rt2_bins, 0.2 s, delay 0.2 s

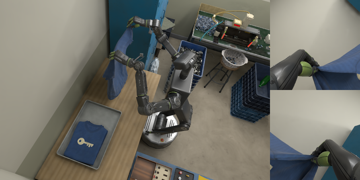R 577 -186 1495, 73 12 -67, 67 11 74, 0, tips 15 40 126, 23 52 126, 3 47 125, -12 47 121, -28 49 109. L 574 181 1502, 73 -13 -67, -66 12 -74, 0, tips 13 -43 124, 22 -50 126, 3 -52 125, -12 -47 122, -28 -48 109. Base. Camera 237 1013 2490, 9 -53 -84, -95 -30 9

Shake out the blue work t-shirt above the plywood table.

0 148 127 151 128 128 128 255 128 128 128 128 128 128 128 128 128 128 128 128 128 128 128 148 127 152 128 128 128 255 128 128 128 128 128 128 128 128 128 128 128 128 128 128 128 128 128 128
